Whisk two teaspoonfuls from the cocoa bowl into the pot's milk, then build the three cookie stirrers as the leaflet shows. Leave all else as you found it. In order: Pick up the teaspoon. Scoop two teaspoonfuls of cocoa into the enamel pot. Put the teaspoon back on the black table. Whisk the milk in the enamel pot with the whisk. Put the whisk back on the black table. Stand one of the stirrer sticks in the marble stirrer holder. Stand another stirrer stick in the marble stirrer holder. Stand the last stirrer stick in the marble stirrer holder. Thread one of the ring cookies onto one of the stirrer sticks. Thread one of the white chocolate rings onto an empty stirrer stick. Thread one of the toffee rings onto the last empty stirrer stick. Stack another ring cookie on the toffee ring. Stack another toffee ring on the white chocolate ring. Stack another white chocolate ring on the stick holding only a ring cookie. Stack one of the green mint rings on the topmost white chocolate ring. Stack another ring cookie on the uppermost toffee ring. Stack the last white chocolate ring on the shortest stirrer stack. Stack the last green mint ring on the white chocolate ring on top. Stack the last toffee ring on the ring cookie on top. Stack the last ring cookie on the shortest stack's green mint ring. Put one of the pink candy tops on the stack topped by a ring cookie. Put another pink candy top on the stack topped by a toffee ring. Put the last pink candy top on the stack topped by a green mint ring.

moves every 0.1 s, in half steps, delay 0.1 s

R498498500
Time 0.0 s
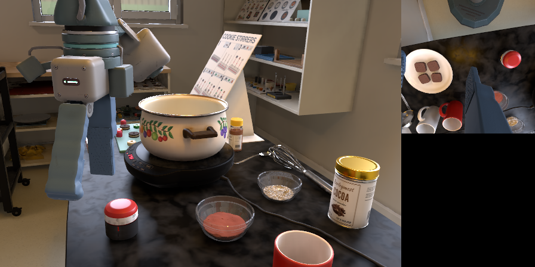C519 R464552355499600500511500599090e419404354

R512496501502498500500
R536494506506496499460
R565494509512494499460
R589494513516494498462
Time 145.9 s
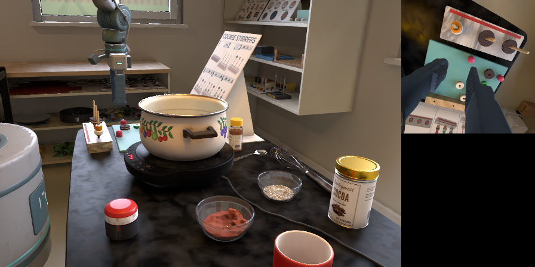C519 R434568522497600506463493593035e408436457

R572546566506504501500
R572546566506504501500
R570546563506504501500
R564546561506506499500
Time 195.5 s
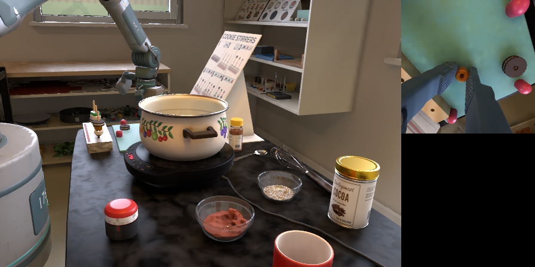C519 R451598545497600501412496548020e422468481

R500498498500500500496
hold
hold
R498480498
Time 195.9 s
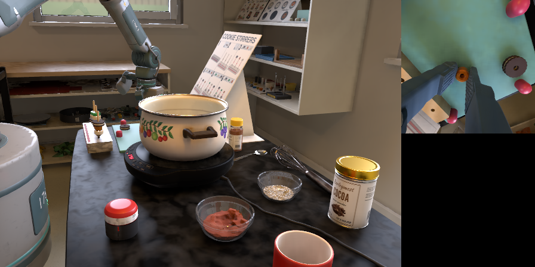C519 R451598545497600501412496548020e422468481

R496460496
R487434487
R477420472
R462414454
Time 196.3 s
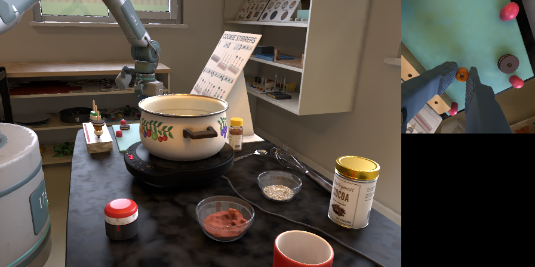C519 R450590543497600502412496548020e419459477

R450418439
R439424427
R435428425
R434436421
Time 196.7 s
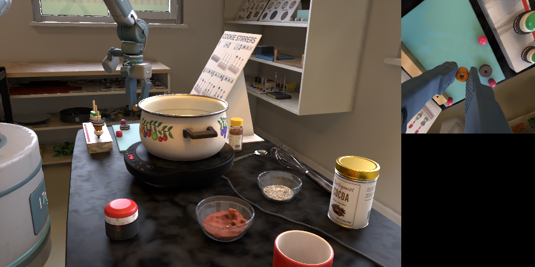C519 R441575533497600502412496548020e413446468

R432444419
R432458417
R434470421
R446486436
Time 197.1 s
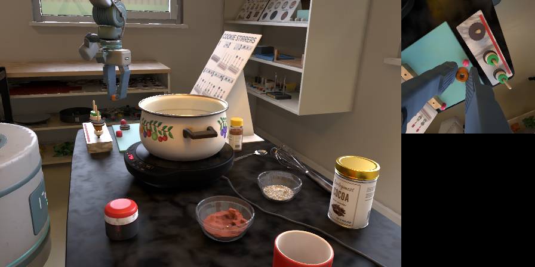C519 R426564515497600502412497548020e401430450

R460496454
R478500476
hold
hold
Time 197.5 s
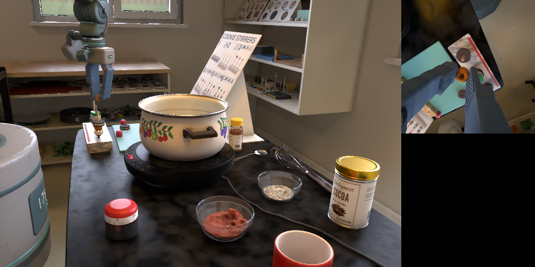C519 R419563508497600502412497548020e399428447

hold
R499510490
R498524482
R496528481
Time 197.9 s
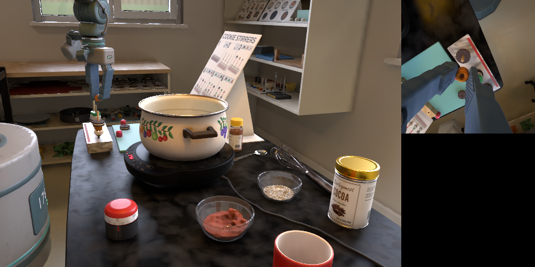C519 R419563507497600501412497548020e399428447

R497522488
R499518492
R499516494
R498516498
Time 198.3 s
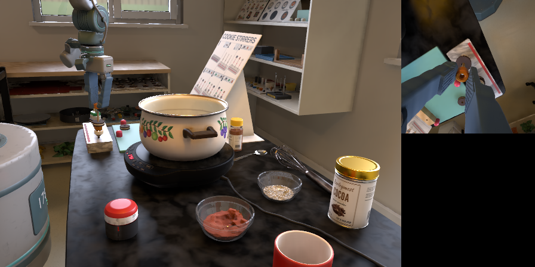C519 R419570505497600501412496548020e400429450

R498518498
R498526498
R498532498
R500530500
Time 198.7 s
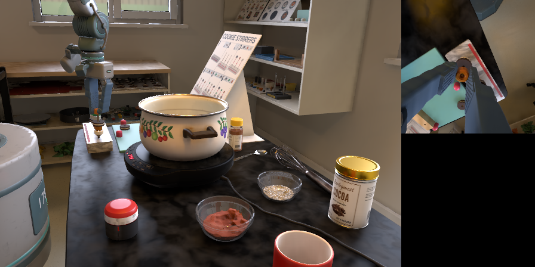C519 R419574505497600501412496548020e401431452

R500522498
R498510498
hold
hold
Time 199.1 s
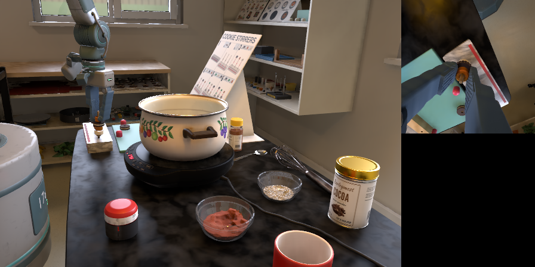C519 R418579505497600501412496548020e403434456

hold
R500500498500500500510
R500500498500500500508
hold
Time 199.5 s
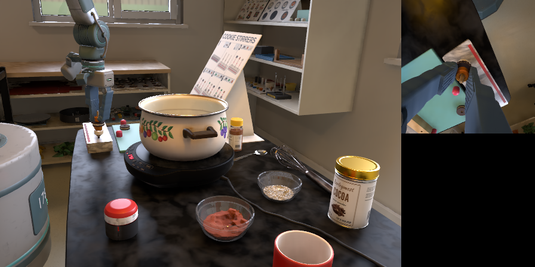C519 R418579505497600501412496548020e403434456

hold
R498496498
R496480498
R496458502500500500515
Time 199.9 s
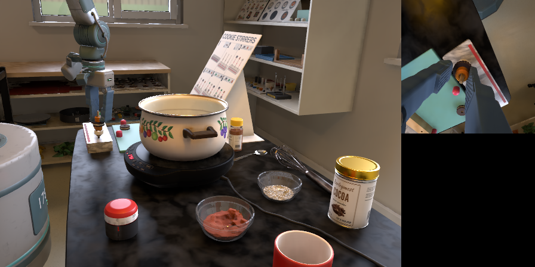C519 R419579505497600501412496548028e403434456

R499432512502498500500
R503420526
R510436559502494502500
R517466590500492504500
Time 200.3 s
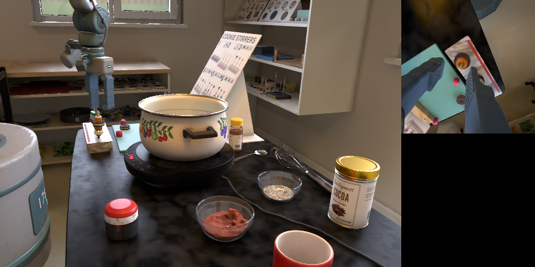C519 R419565509497600502412496547043e400429449

R521502607500490504500
R520528605502490502500
R517552594504490502500
R514568584504492502500
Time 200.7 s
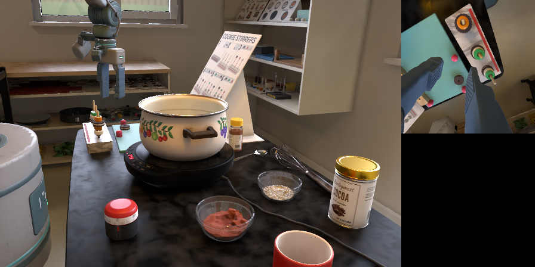C519 R423566527494600502409494542043e403436460

R513578574504494502500
R510578561504494502500
R508564543
R505544529504498500500
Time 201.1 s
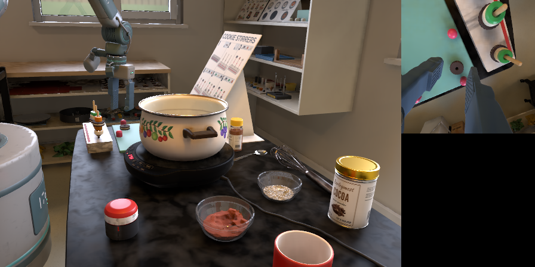C519 R426583544492600502407492536043e408455477

R501522512
hold
R498498498
hold
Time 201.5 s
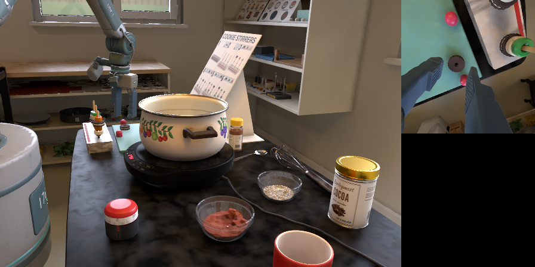C519 R426587547492600503407491536043e409457479

R500500498
R500516498
R500532500
R500540500
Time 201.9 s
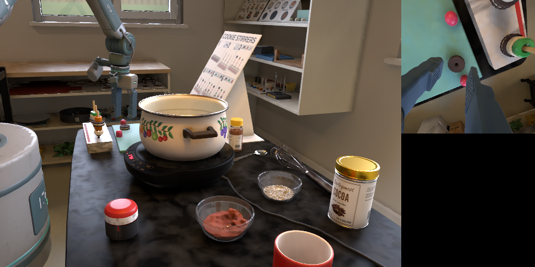C519 R427589547492600503407491536043e409459480

R500538498
R500530498
R498522498
R498510498
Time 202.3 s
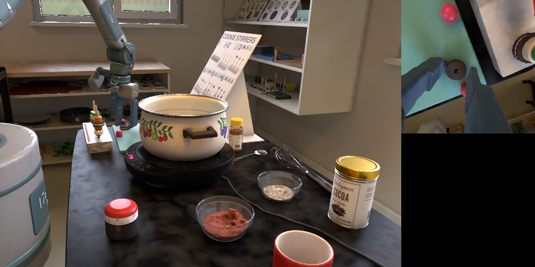C519 R427597547492600503407491536043e410464483

R498502498500500500488
R502498498
R502498496
R502498496
